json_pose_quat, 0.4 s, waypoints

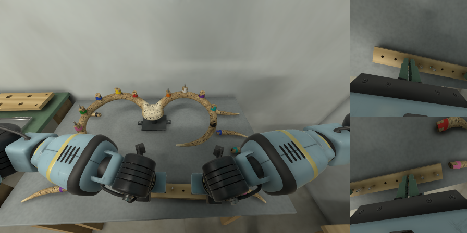R 353 -101 43, 21 -1 -98, -4 -100 1, 5. L 360 79 43, 21 0 -98, -3 -100 0, 4. Base. Head 0 46. Camera 201 0 534, 70 0 -72, 0 -100 0
{"right": {"position": [0.353, -0.101, 0.043], "rotation": [0.005, 0.994, -0.018, 0.104], "gripper": 0.005}, "left": {"position": [0.360, 0.079, 0.043], "rotation": [0.000, 0.994, -0.014, 0.107], "gripper": 0.004}, "base": [0.000, 0.000, 0.000], "head": [-0.002, 0.798]}

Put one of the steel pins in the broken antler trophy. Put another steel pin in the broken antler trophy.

{"right": {"position": [0.353, -0.101, 0.054], "gripper": 0.000}, "left": {"position": [0.360, 0.079, 0.054], "gripper": 0.000}}
